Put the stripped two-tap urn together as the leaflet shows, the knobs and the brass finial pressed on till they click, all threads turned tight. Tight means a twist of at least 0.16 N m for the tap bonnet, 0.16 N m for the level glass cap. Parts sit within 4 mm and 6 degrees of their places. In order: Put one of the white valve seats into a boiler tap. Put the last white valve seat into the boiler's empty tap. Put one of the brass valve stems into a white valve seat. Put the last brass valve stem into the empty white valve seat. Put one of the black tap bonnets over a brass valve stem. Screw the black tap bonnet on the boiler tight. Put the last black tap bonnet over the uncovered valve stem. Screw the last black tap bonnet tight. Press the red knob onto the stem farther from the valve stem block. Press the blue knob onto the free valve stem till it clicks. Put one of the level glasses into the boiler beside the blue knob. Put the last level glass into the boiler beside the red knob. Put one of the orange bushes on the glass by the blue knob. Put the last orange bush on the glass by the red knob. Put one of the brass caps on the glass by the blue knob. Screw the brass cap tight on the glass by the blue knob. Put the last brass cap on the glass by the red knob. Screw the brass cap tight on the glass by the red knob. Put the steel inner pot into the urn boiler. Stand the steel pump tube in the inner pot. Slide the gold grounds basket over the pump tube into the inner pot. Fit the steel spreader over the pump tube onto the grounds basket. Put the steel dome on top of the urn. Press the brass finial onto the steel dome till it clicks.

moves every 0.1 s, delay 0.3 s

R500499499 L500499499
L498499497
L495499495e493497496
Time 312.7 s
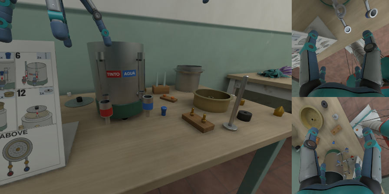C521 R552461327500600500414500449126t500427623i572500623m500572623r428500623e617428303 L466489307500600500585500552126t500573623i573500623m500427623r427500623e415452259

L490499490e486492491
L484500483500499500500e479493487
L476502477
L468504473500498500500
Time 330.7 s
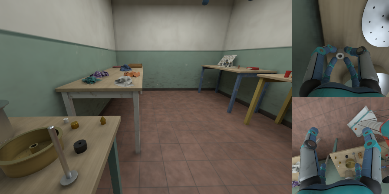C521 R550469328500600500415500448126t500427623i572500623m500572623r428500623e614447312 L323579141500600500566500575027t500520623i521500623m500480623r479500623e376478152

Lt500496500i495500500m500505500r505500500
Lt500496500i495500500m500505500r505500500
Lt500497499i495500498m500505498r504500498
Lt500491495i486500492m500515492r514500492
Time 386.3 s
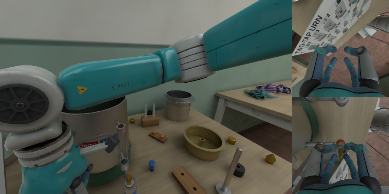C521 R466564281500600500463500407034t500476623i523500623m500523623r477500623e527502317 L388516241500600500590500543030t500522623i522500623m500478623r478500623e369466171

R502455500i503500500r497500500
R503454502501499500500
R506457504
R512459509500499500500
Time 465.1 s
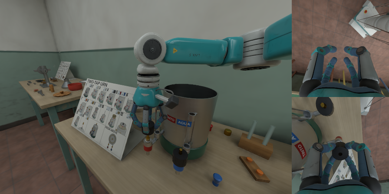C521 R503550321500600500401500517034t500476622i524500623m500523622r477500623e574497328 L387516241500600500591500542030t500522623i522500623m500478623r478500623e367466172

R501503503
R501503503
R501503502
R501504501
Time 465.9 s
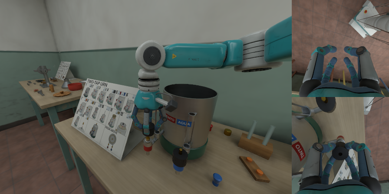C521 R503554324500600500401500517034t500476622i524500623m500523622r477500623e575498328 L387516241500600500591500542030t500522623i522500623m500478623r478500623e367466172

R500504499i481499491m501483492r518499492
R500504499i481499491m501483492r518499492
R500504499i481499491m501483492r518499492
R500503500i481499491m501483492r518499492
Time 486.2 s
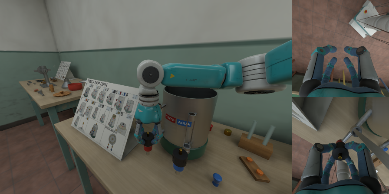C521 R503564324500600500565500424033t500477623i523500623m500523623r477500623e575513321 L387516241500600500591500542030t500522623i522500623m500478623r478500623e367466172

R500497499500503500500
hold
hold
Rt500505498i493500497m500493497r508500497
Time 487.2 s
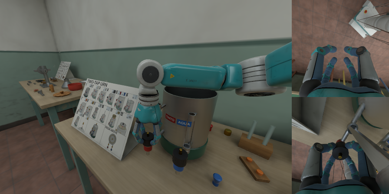C521 R503564324500600500555500417037t500475623i526500623m500525623r475500624e575513321 L387516241500600500591500542030t500522623i522500623m500478623r478500623e367466172

Ri501500500r498500500
R501499500500497500500t500499500i501500500
R501499500500491500500t500499500
R500499499501480500500
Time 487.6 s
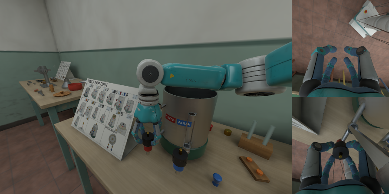C521 R503564324500600500555500417044t500472623i528500623m500529623r472500624e575513321 L387516241500600500591500542030t500522623i522500623m500478623r478500623e367466172

R500499499501468500500r500500499
R500499499500457500500
R501499500500448500500
R501499500500444500500
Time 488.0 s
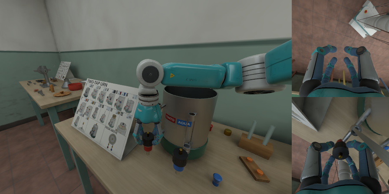C521 R503564324500600501573501431045t500471623i529500623m500529623r470500624e575512322 L387516241500600500591500542030t500522623i522500623m500478623r478500623e367466172

R500498499500442500500
R500498499500443500500
R501499500500442501500
R501499499500442501500
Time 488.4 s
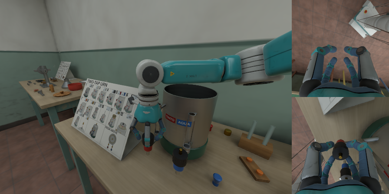C521 R503564324500600500600500504045t500471623i529500623m500529623r471500623e575507325 L387516241500600500591500542030t500522623i522500623m500478623r478500623e367466172

R501499499501442500500
R500498500501442500500
R500498500500443500500
R500499499500442500500
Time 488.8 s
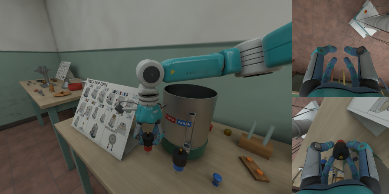C521 R503564324500600501552499586045t500471623i529500623m500529623r471500623e574500327 L387516241500600500591500542030t500522623i522500623m500478623r478500623e367466172

R500499499500442500500
R501499499500442500500
R501498500500443500500
R500498500500448500500
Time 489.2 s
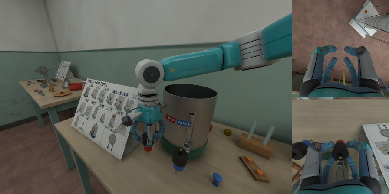C521 R503564324500600501478499597045t500471623i529500623m500529623r471500623e573496328 L387516241500600500591500542030t500522623i522500623m500478623r478500623e367466172

R500499500500456500500
R501499500500467500500
R501498500500478500500
R500499499500487500500
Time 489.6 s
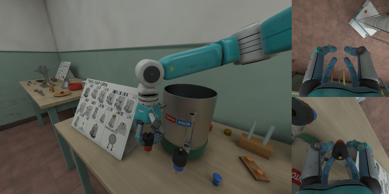C521 R503564324500600500414500550045t500471623i529500623m500529623r471500623e572492329 L387516241500600500591500542030t500522623i522500623m500478623r478500623e367466172

R500499499
R500499499500499500500
hold
hold
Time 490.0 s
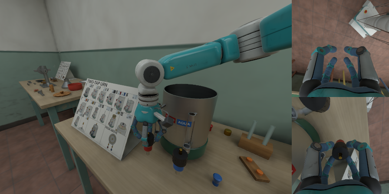C521 R503564324500600500403500523045t500471623i529500623m500529623r471500623e572491330 L387516241500600500591500542030t500522623i522500623m500478623r478500623e367466172

Rt500505500i494500500m500494500r505500500
hold
Rt500505500i494500500m500494500
Rt500501500i494500500m500499500r500500501
Rt500505498i492500497m500492497r507500498
Rt500511495i485500493m500484493r515500494
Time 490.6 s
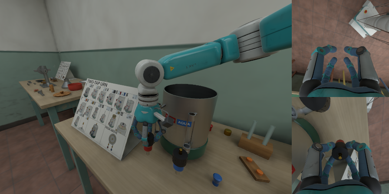C521 R503564324500600500403500523037t500475624i524500624m500525624r474500623e572491330 L387516241500600500591500542030t500522623i522500623m500478623r478500623e367466172

Rm500484493r516500493
Rt500510496
Rr514500495
hold
R501498500500506500500r514500494
R501498500500516500500
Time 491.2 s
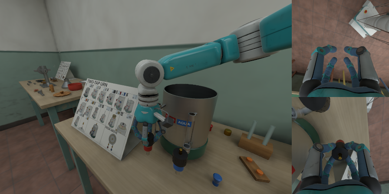C521 R503564324500600500403500523035t500476623i523500623m500524623r475500623e572491330 L387516241500600500591500542030t500522623i522500623m500478623r478500623e367466172

R500498500500528500500t500510496i485500493m500484493r515500494
R500498499500538500500t500511496i483500493m500483493r516500494
R501498499500545500500t500512495i482500492m500482492r517500493
R501498499500547500500m500481492
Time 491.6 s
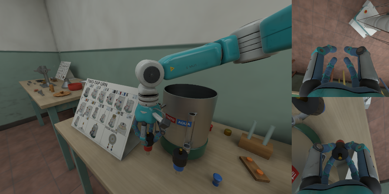C521 R503564324500600500408500539035t500476623i523500623m500524623r475500623e572491330 L387516241500600500591500542030t500522623i522500623m500478623r478500623e367466172

R501498499500547500500t500513495i481500491m500480491r518500492
R501497499500546500500i480500491r519500492
R501497499500547500500
R501498499500547500500t500513494
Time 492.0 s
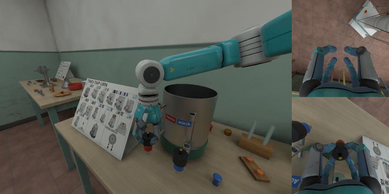C521 R503564324500600500452500588034t500476623i523500623m500524623r475500623e573494329 L387516241500600500591500542030t500522623i522500623m500478623r478500623e367466172

R501498499500547500500
R500497499500547500500
R500497499500547500500
R500497498500546500500
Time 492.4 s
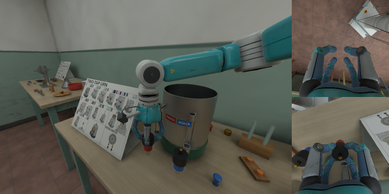C521 R503564324500600500530500595034t500476623i523500623m500524623r476500623e574498327 L387516241500600500591500542030t500522623i522500623m500478623r478500623e367466172

R500497498500546500500
R500497498500547500500
R500497498500547500500
R500497499499547500500
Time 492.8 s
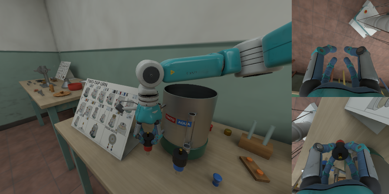C521 R503564324500600501580500560034t500476623i523500623m500524623r475500623e574501327 L387516241500600500591500542030t500522623i522500623m500478623r478500623e367466172

R500497499499547500500
R500497498500547500500
R500497499500545500500
R499497499500541500500
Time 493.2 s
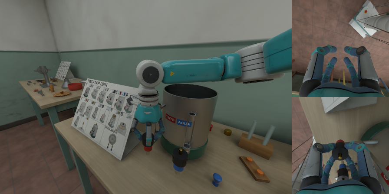C521 R503565324500600500600500493034t500476623i523500623m500524623r475500623e575505325 L387516241500600500591500542030t500522623i522500623m500478623r478500623e367466172

R499497499500535500500
R499497499500524500500
R499497499500516500500
R500497499500512500500
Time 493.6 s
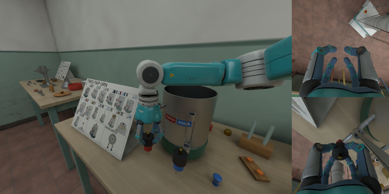C521 R503565324500600500575500434034t500477623i523500623m500524623r476500623e575509323 L387516241500600500591500542030t500522623i522500623m500478623r478500623e367466172

R500497499500508501500
hold
R500497499500501500500
hold
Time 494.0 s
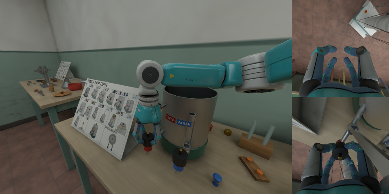C521 R503565324500600500557500418034t500476623i523500623m500524623r475500623e575511322 L387516241500600500591500542030t500522623i522500623m500478623r478500623e367466172

hold
Rt500507498i489500496m500488496r511500496
Rt500501500i499500500m500499500r501500500
Rt500499500i501500500m500501500r499500500
Rt500498500i502500500m500502500r498500500
Rt500497499i503500499m500503499r497500499
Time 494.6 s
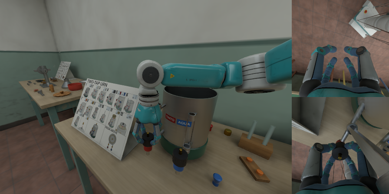C521 R503565324500600500555500417035t500476623i523500623m500524623r475500623e575512322 L387516241500600500591500542030t500522623i522500623m500478623r478500623e367466172

hold
hold
Rt500499500i502500500m500502500r499500500
R500499500500497500500i502500500
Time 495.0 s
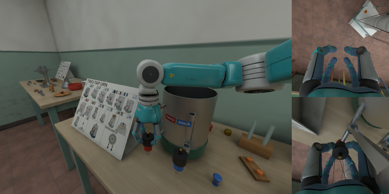C521 R503564324500600500555500417040t500473623i526500624m500526623r473500623e575512322 L387516241500600500591500542030t500522623i522500623m500478623r478500623e367466172

R500499500501491500500
R501498499501481500500
R501498499500469500500
R501499501500458500500
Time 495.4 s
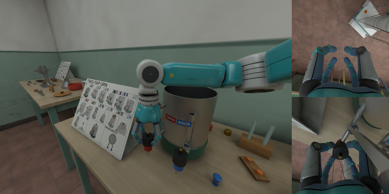C521 R503564324500600500558500419044t500472623i529500623m500529623r471500622e575511322 L387516241500600500591500542030t500522623i522500623m500478623r478500623e367466172

R501499500500449500500
R500498501500444501500
R500499499500442500500
R500499499500442500500t500499500
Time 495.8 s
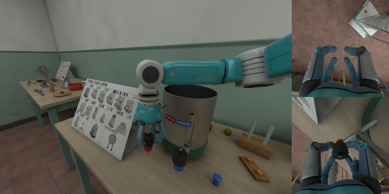C521 R503564324500600501591500459044t500472623i528500623m500529623r471500622e575508324 L387516241500600500591500542030t500522623i522500623m500478623r478500623e367466172

R500498499500442501500
R501499500500443501500
R501499499500443500500
R501498501501442500500
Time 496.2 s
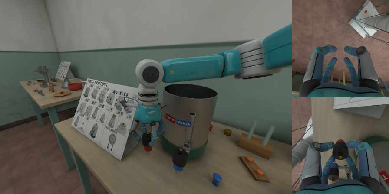C521 R503564324500600500590500544045t500471623i529500623m500529623r471500622e574503326 L387516241500600500591500542030t500522623i522500623m500478623r478500623e367466172

R500499500500442500500
R500499499500442500500
R501499499500442500500
R500498500500442500500
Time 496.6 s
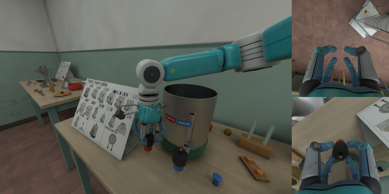C521 R503564324500600501524499597045t500471623i529500623m500529623r471500622e574498328 L387516241500600500591500542030t500522623i522500623m500478623r478500623e367466172

R500498500500443500500
R500499499500446501500
R501499500500453501500r498500501
R501499500500464500500
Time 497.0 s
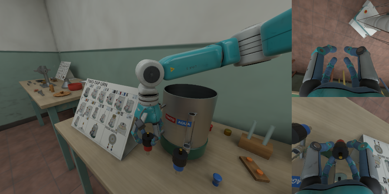C521 R503564324500600500440500580045t500471623i529500623m500529623r472500622e573494329 L387516241500600500591500542030t500522623i522500623m500478623r478500623e367466172

R500498500500475500500
R500499499500485500500
hold
hold
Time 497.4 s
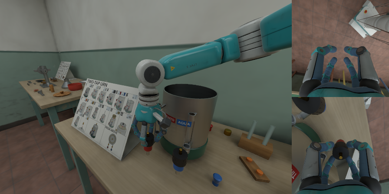C521 R503564324500600500404500529045t500471623i529500623m500529623r471500623e572491330 L387516241500600500591500542030t500522623i522500623m500478623r478500623e367466172

R500498499500500500500t500502500i497500500m500497500r504500500
Rt500504500i495500500m500496500r505500500
Rm500495500r506500500
Rt500504501i495500500m500495500r506500500
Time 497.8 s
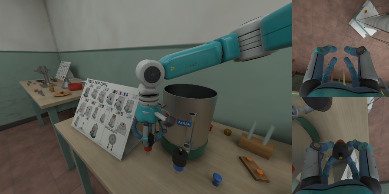C521 R503564324500600500402500520045t500471623i529500623m500529623r471500623e572490330 L387516241500600500591500542030t500522623i522500623m500478623r478500623e367466172

Rt500504500i495500500m500495500r501500499
Rt500501500i499500500m500499500r503500499
Rt500505498i492500497m500492497r510500496
Rt500509496i486500494m500485494r517500494
Ri486500494m500485494
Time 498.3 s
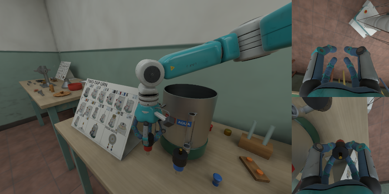C521 R503564324500600500402500520035t500476623i524500623m500524623r476500623e572490330 L387516241500600500591500542030t500522623i522500623m500478623r478500623e367466172

Ri486500494m500486494r515500494
R501499499500501500500
R501498499500510500500
R501498500500521500500
R501499500500533500500t500509496i485500494m500486494r516500493
R501498499500542500500t500508497i486500495r515500494
R500498499500545500500i486500494
R500498499500546500500t500509496i484500493m500484493r517500493
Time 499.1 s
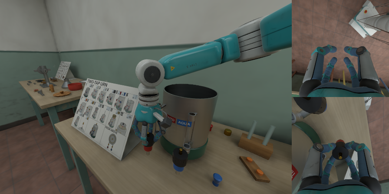C521 R503564324500600500406500535034t500476623i524500623m500524623r476500623e572491330 L387516241500600500591500542030t500522623i522500623m500478623r478500623e367466172

R501498499500547500500t500508496i486500494m500487494r515500494
R500498499500547500500
R500498500500546500500t500509497i485500494m500486494r516500494
R501498499500546500500t500508497i486500494m500487495r515500494
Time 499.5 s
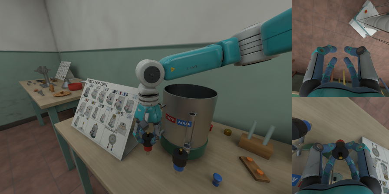C521 R503564324500600500448500586034t500476623i524500623m500524623r476500623e573494329 L387516241500600500591500542030t500522623i522500623m500478623r478500623e367466172

R500498499500547500500
R500498499499547500500
R500498499500547500500
R500498499500547500500
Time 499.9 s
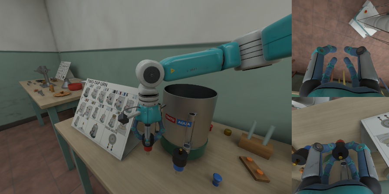C521 R503564324500600501517499599034t500476623i524500623m500524623r476500623e574497328 L387516241500600500591500542030t500522623i522500623m500478623r478500623e367466172

R500498499500546500500
R500498500500546500500
R500498499500545500500
R500497499500540500500
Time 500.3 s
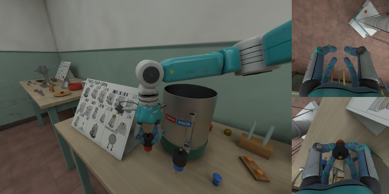C521 R503564324500600500577500564034t500476623i523500623m500524623r476500623e574501327 L387516241500600500591500542030t500522623i522500623m500478623r478500623e367466172

R500497499500530500500
R500497500500521500500
R500497499500515500500t500510496i485500493m500485493r517500493
R500498499500513500500t500511495i483500492m500483492r519500491
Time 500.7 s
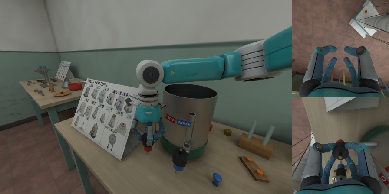C521 R503564324500600500600500503034t500476623i523500623m500524623r476500623e575504325 L387516241500600500591500542030t500522623i522500623m500478623r478500623e367466172

R500498500500512500500t500512494i481500491m500481491r521500490
R500497500500511500500
R500497499500507500500t500512495
R500497499500505501500
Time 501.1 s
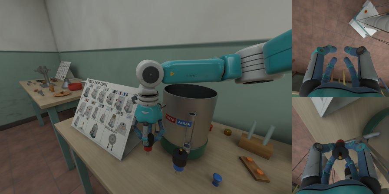C521 R503565324500600500597500477034t500476622i523500623m500524623r476500623e575506325 L387516241500600500591500542030t500522623i522500623m500478623r478500623e367466172

R500497499500505501500
R500497499500505500500
R500497500500505500500
R500497500500505500500
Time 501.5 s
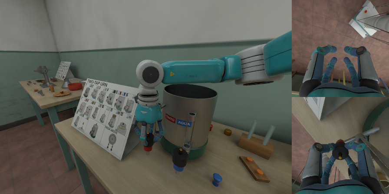C521 R503565324500600500594500466034t500477622i523500623m500523623r477500623e575507324 L387516241500600500591500542030t500522623i522500623m500478623r478500623e367466172

R500497499501505500500
R500497499501504500500
R500497500500504500500
R500497500500505500500
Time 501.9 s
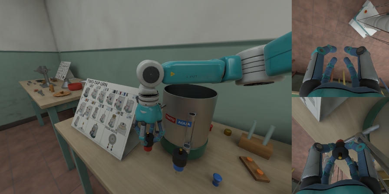C521 R503565324500600500592500460034t500476622i523500623m500523623r476500623e575507324 L387516241500600500591500542030t500522623i522500623m500478623r478500623e367466172

R500497499500505500500
R500497499500505500500
R500499499500499500500
hold
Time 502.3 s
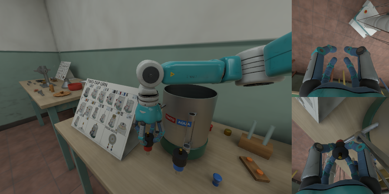C521 R503564324500600500589500454034t500476622i523500623m500524623r476500623e575507324 L387516241500600500591500542030t500522623i522500623m500478623r478500623e367466172

hold
hold
hold
Rt500508497i487500495m500487495r514500495
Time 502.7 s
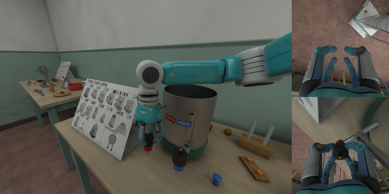C521 R503565324500600500590500455034t500477622i523500623m500523623r477500623e575507324 L387516241500600500591500542030t500522623i522500623m500478623r478500623e367466172

Rt500502499i497500499m500497499r503500499
Rt500499500i501500500m500501500r499500500
Rt500498500i502500500m500502500r498500500
Rt500497500i503500500m500503500r497500500
hold
Rt500499500
Rt500499500i501500500m500501500r498500500
Ri501500500m500501500
Rt500499500i501500500m500501500
Ri501500500m500501500
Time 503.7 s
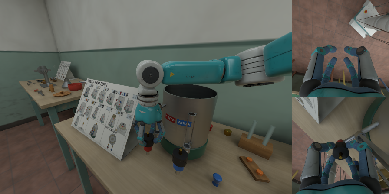C521 R503565324500600500589500455042t500472623i528500623m500528623r472500624e575507324 L387516241500600500591500542030t500522623i522500623m500478623r478500623e367466172

hold
Ri501500500
R501497500
R501493500
R501488500i501500500
R501483500
R500481498
R498481491i502500500
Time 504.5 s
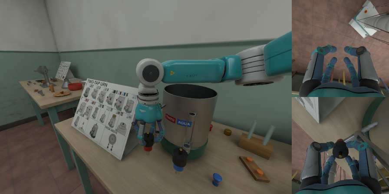C521 R503563324500600500589500455044t500472623i528500623m500529623r471500624e575507324 L387516241500600500591500542030t500522623i522500623m500478623r478500623e367466172

R496480484i501500500
R497474482500499500500t500499500
R501468484
R506463491500498500500
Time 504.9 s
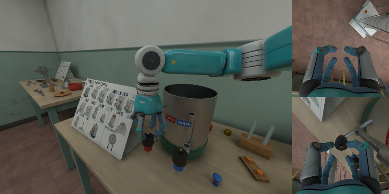C521 R502555321500600500589500454044t500472623i530500623m500529623r471500624e575504326 L387516241500600500591500542030t500522623i522500623m500478623r478500623e367466172

R510461499
R514462505500498500500e512468506
R515466508e515467505
R514473510
